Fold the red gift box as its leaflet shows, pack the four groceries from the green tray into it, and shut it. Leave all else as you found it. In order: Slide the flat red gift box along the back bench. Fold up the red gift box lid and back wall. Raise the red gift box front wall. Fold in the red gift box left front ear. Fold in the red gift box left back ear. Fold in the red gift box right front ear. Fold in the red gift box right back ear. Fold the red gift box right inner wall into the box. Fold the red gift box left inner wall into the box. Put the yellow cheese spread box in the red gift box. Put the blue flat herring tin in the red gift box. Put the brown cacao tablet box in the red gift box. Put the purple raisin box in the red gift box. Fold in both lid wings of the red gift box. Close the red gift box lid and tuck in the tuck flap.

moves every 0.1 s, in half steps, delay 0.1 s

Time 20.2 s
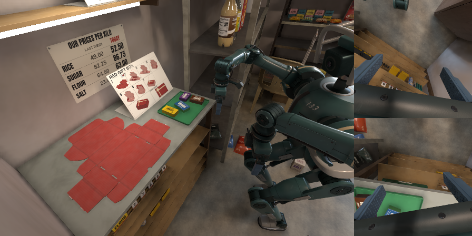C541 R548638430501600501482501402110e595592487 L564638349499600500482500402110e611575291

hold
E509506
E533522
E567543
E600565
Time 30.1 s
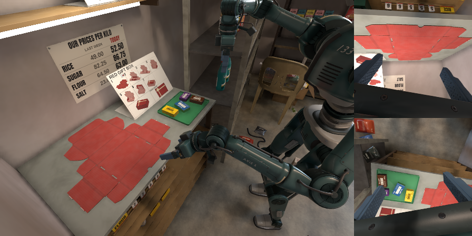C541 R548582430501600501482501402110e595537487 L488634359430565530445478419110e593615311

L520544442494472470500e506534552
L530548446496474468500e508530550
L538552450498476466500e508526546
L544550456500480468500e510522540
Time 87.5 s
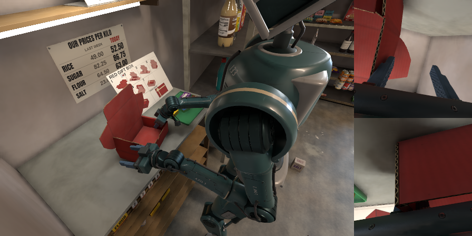C541 R463669431450585518467501406009e560635444 L442641361408524532467500406068e559639310

hold
Le495500491
Le485500471
L500502500e473500454
Le467500447
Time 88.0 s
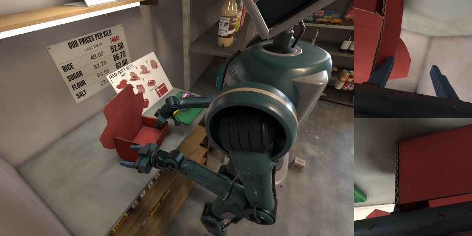C541 R463669431450585518467501405009e560635444 L442641361408524532467500406068e557639307

R500502500 Le462498445
Le458494444
L502500506e460494452
L509504531501502504500e484502495
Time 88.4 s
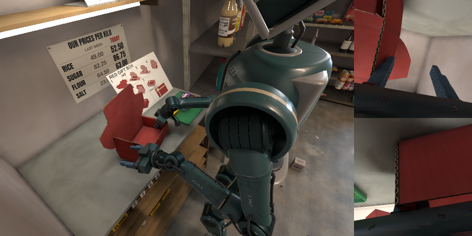C541 R463669431450585518467501405009e560635444 L442641361408524532467500406068e550638296

L515508556502502506500e510510541
L517518564502502506500e524512564
L511528557e520510559
L503542545e507508544
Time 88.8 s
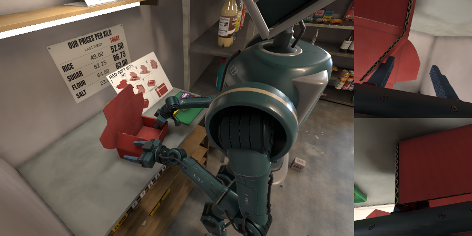C541 R463669431450585518467501406009e560634444 L444643370408521533466500406068e550639301

L496550535500500500490e496506528
L490552522499500498500
L485550513498500494500e481506512
L486540510496500487500e465506494
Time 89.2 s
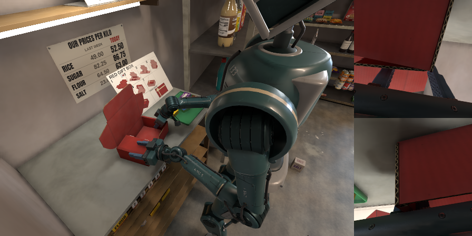C541 R463669431451585518467501406009e560634444 L444652377408520533466500406058e550641308

L493532511491500478489
L498530507488500466500
L501536498482500455495
L507542489480500450500
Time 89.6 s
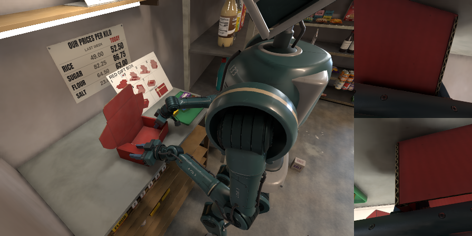C541 R463669431451585518467501406009e560634444 L443658379411532532466500406047e542642307

L510540486480502448492
L507528488483502451500
L496514493484500455494
L483514499483500459500
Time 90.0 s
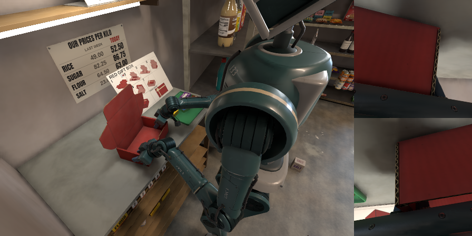C541 R463669430450585518467501405009e560635444 L444666377430567526466500406037e530642307

L473514502485500465494
L477512499491500478500
L484512495495500489490
L488510489495498497490
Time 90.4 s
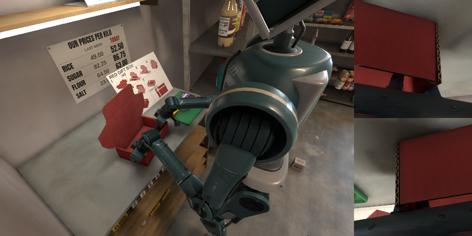C541 R463669431452586519465501406009e560634443 L441668378449584520465501406026e519641314

L490510486494498500490
L490512486494496502490
L490512488494496502490
L493512490492498502491
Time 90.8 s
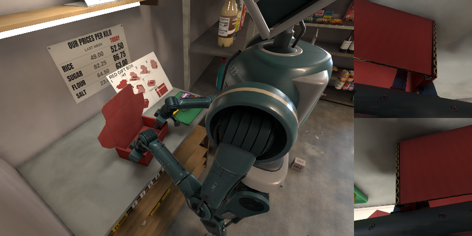C541 R463669431452586519465501406009e560634443 L440667377451585521465503407018e518641314

L493512492492498502493
L494512494494498502494
L494512495496498501495
L495514497498498501497
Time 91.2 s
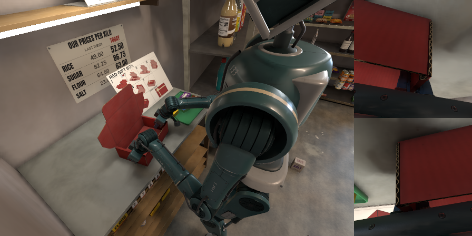C541 R463669431452586519465501406009e560634443 L440667376451585520465501406009e517641314

L495524497
L495536497
L495546497
L495552497
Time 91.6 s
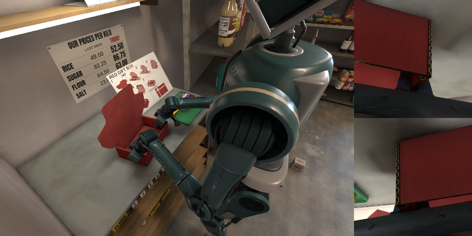C541 R463669431452586519465501406009e559634443 L440668376450585520464501407009e517641314

L497552497498496499507
L496550495497494497510
L497540497499496498504
L493536498
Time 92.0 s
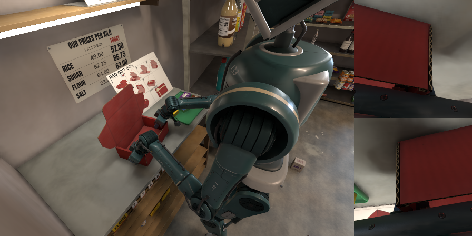C541 R463669431452585519465501406009e560634443 L440670376451585519464500407014e517641314

L493536498501498504497
L493534498502498506500
hold
L491534499502498506497
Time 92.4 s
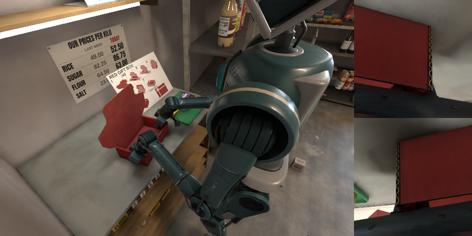C541 R463669431452586519465501406009e560634443 L440671376453586518465501406017e517641314

hold
hold
hold
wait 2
R496502501503494503521 L491534499500498506516
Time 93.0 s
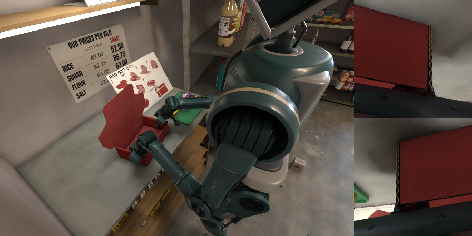C541 R463669431452586519465501406009e560634443 L440671376453586518465501406014e517641314

hold
hold
hold
R496502499
